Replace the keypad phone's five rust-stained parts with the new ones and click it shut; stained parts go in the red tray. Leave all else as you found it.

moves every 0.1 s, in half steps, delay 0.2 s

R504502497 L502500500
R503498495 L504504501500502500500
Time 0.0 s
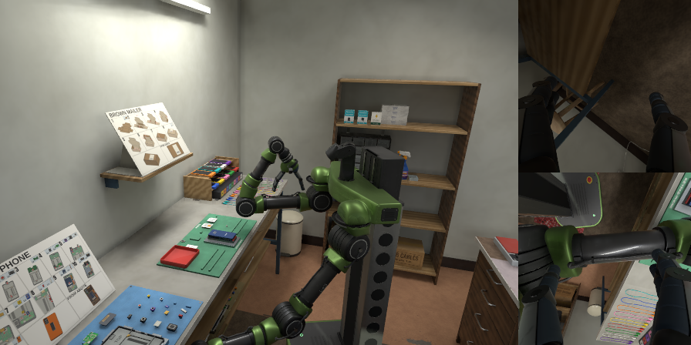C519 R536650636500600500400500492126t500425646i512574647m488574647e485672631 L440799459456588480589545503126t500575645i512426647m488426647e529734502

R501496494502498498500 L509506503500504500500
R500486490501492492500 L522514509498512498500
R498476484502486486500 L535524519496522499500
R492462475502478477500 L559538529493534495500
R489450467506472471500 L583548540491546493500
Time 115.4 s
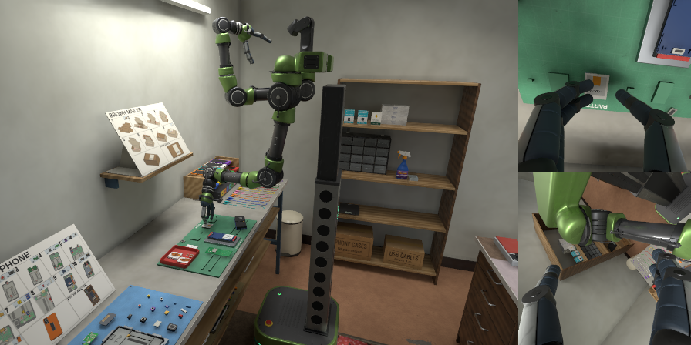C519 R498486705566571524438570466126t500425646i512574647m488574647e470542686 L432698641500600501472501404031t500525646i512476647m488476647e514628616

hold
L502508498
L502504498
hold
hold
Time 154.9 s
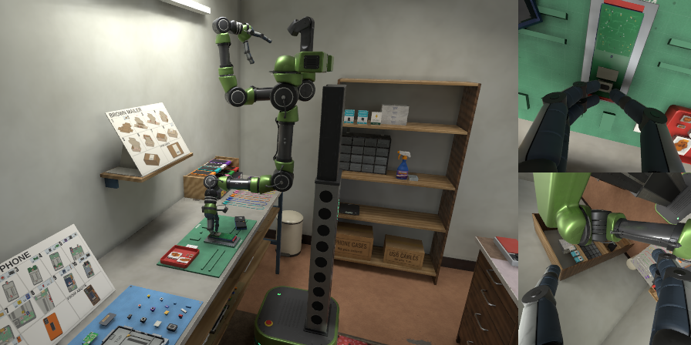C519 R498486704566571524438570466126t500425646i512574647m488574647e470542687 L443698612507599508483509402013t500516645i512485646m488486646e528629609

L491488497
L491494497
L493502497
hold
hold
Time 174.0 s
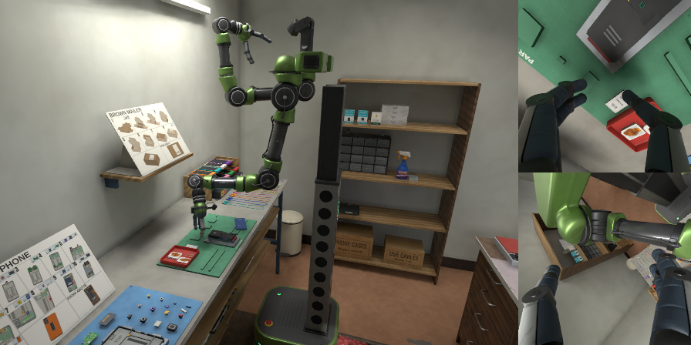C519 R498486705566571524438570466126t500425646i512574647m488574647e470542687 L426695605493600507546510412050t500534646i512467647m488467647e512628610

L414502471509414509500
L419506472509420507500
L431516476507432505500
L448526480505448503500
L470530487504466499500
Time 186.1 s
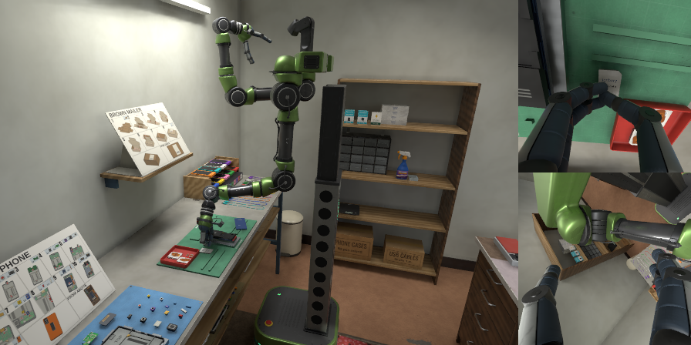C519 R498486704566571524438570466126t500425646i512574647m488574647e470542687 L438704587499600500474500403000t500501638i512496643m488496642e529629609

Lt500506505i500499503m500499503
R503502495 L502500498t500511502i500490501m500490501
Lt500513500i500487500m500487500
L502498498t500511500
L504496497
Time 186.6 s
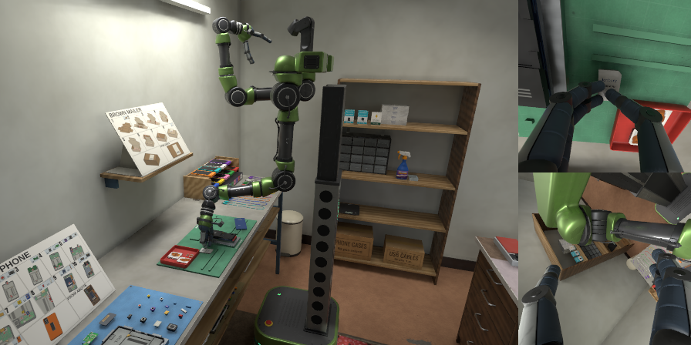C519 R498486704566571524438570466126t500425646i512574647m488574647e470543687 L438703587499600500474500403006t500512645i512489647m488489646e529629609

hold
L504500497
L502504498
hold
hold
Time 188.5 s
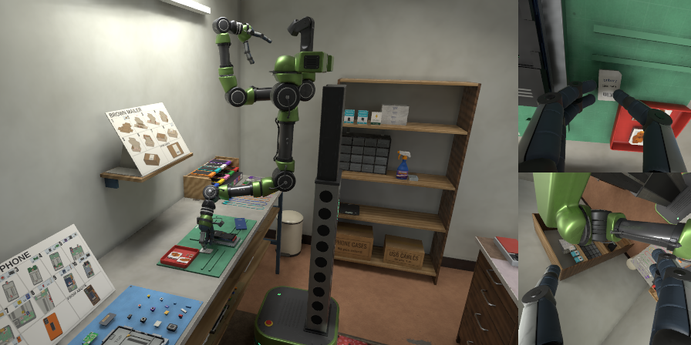C519 R498486705566571524438570466126t500425646i512574647m488574647e470543687 L438703587499600500474500403024t500521645i512480646m488480646e530629609

L501516492500496500500
L501516494
L501514496
L499512496
L502508498
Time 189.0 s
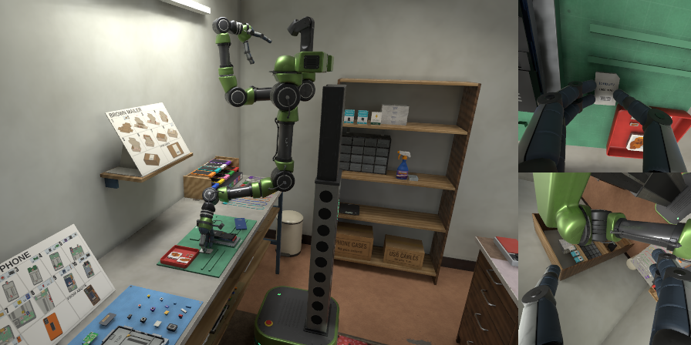C519 R498486705566571524438570466126t500425646i512574647m488574647e470543687 L438706586500600500476500403024t500521645i512480646m488480646e528629609

L502506498
hold
Lt500496500i500504500m500505500
hold
Li500505500
Lt500501500i500505500m500505500
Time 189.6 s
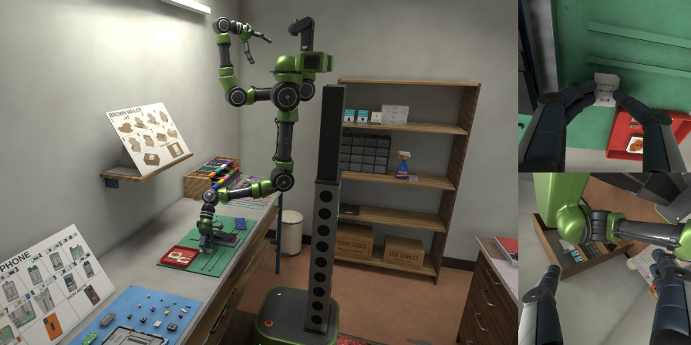C519 R498486705566571524438570466126t500425646i512574647m488574647e470543687 L438707586499600500477500403021t500520645i512481647m488481647e528629609

Lt500501500i500502500m500501500
Lt500491497i500506498m500506498
Lt500483493i500512495m500512495
Lt500476489i500517492m500518492
L503504495
L503502495
L504496497
L502492498
L502486498
L502486498
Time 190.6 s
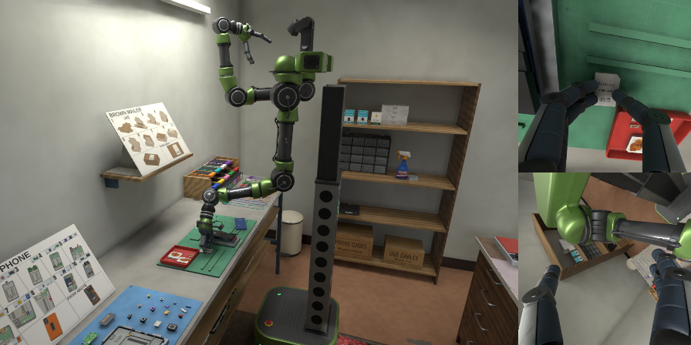C519 R498486705566571524438570466126t500425646i512574647m488574647e470543687 L438707586500600500477500403019t500519645i512483646m488483647e528629609

L502488498
hold
hold
L501500496
hold
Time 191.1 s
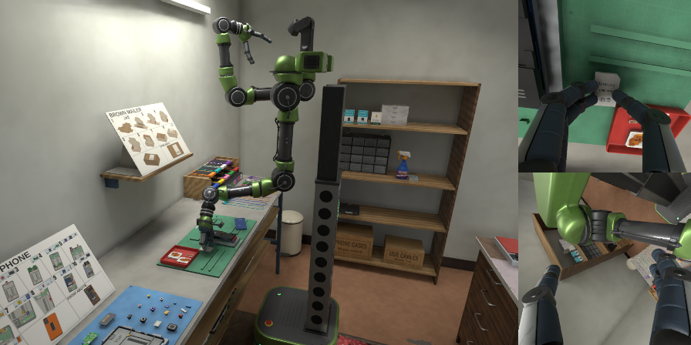C519 R498486705566571524438570466126t500425646i512574647m488574647e470543687 L438704586499600500477500403019t500519645i512483646m488483647e529629609

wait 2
L502492498
L502482498
L504466499500494500500
L506456501500486500500
L511448504500466502500
L516450510499446504500
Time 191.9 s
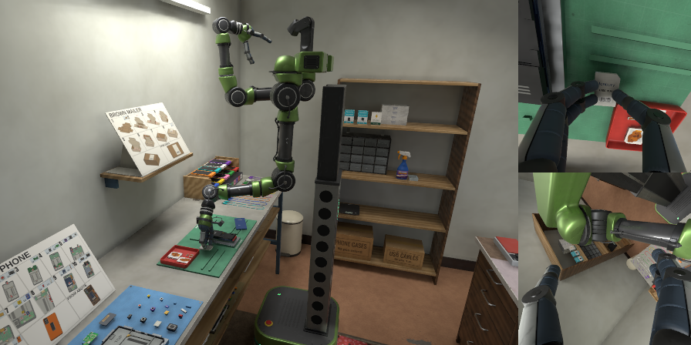C519 R498486705566571524438570466126t500425646i512574647m488574647e470543687 L438702586500600500477500403019t500519645i512483646m488483647e529629609

L521460515500426510500
L525472520501410518500
L528486522502400526500
L532496523505396530500
L532500523511396533500
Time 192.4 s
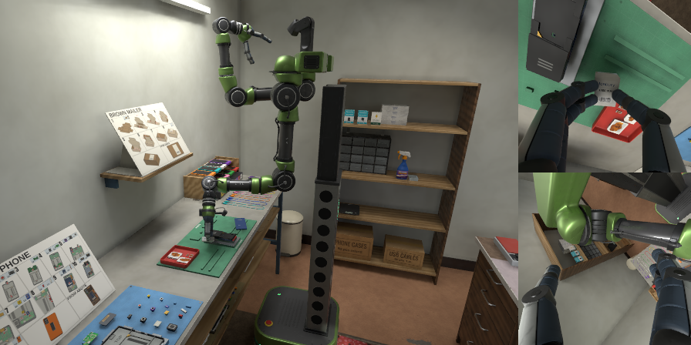C519 R498486705566571524438570466126t500425646i512574647m488574647e470543687 L440693588496600499508499400019t500519645i512483646m488483647e530629609

L532502521515396534500
L530502522523396533500
L530502522529398530500
L530502522534398525500
L529502520538400520500
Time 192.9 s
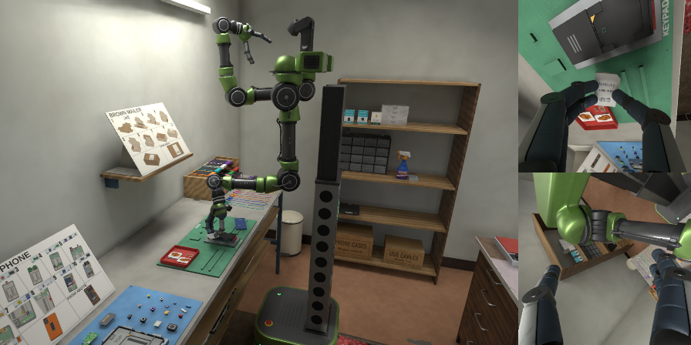C519 R498486705566571524438570466126t500425646i512574647m488574647e470543687 L446691594474596495575517436019t500519645i512483646m488483647e536629609

L530502522543402514500
L530502522544402509500
L530502522547402503500
L527502520546402499500
L527502520547402493500
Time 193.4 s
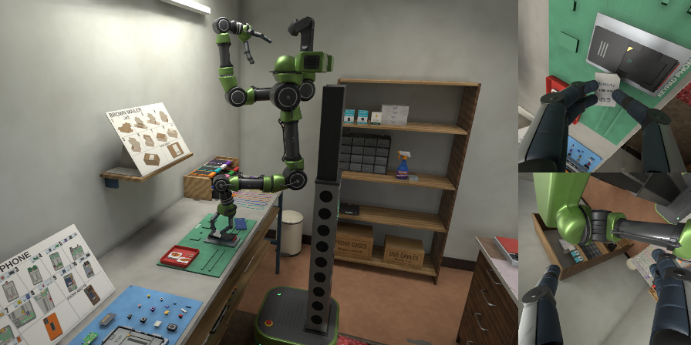C519 R498486705566571524438570466126t500425646i512574647m488574647e470543687 L451691600463593497593537505019t500519645i512483646m488483647e543628611

L528502522545402487500
L526502522542404481500
L523504521537406476500
L519512517530418469500
L516518514521434464500
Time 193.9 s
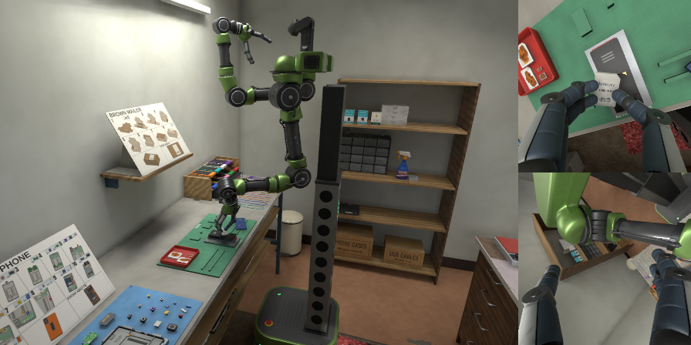C519 R498486705566571524438570466126t500425646i512574647m488574647e470543687 L456691604467594501571524567019t500519645i512483646m488483647e547627615

L509524507512456464500
L505524503507476465500
L500520500504490473500
L500514498
hold
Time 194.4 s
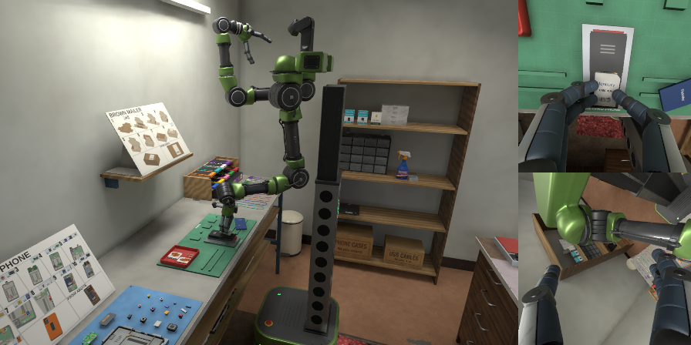C519 R498486705566571524438570466126t500425646i512574647m488574647e470543687 L460694608490599505531498595019t500519645i512483646m488483647e543628614

hold
hold
hold
hold
hold
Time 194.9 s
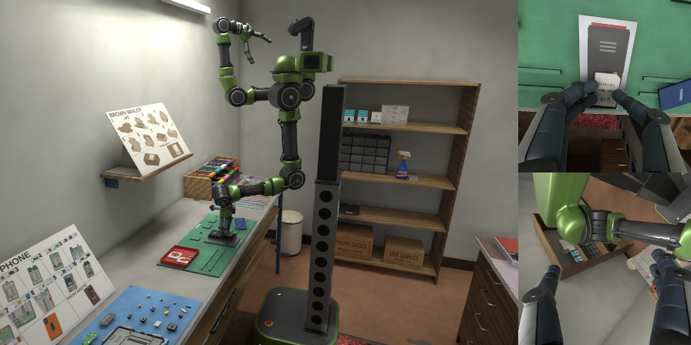C519 R498486705566571524438570466126t500425646i512574647m488574647e470543687 L460696608496600506530495595019t500519645i512483646m488483647e540629613

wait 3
L501506496
L501508494
L501510494
L501510494
hold
L503506493
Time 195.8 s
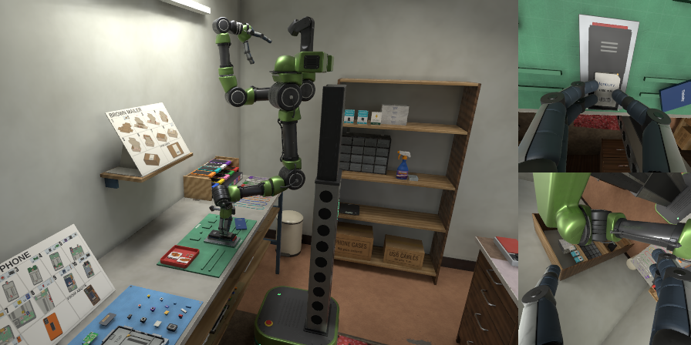C519 R498486705566571524438570466126t500425646i512574647m488574647e470543687 L459697608496600506530495595019t500519645i512483646m488483647e539629613

L505504493
L507504491
L505504491496500499500
L503506495491498497500
L502506498489500496500
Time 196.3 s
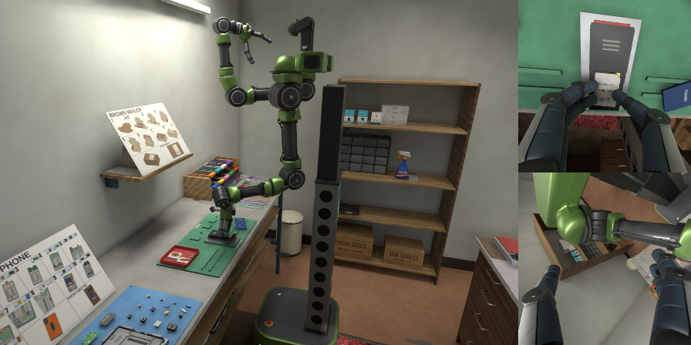C519 R498486705566571524438570466126t500425646i512574647m488574647e470543687 L460698607496600506530495595019t500519645i512483646m488483647e539629613

L500508498489500496500
L500508498
L500508498
L500510498
L500512498
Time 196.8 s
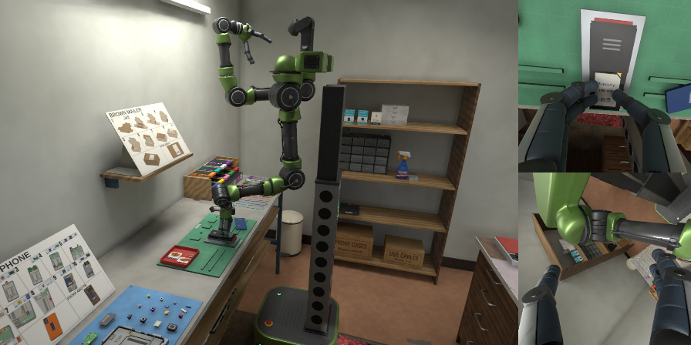C519 R498486705566571524438570466126t500425646i512574647m488574647e470543687 L460698607499600500529500596019t500519645i512483646m488483647e539629612

L500514498
L502518498
L501518496
L501518496
L501514496
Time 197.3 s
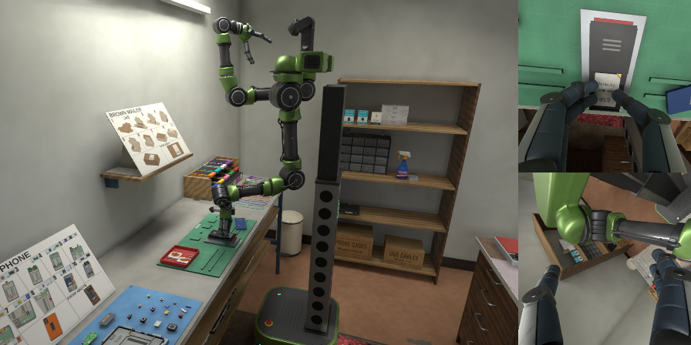C519 R498486705566571524438570466126t500425646i512574647m488574647e470543687 L460699607499600500529501596019t500519645i512483646m488483647e539629612

L501510496
L501506496
L501502496
hold
hold
hold
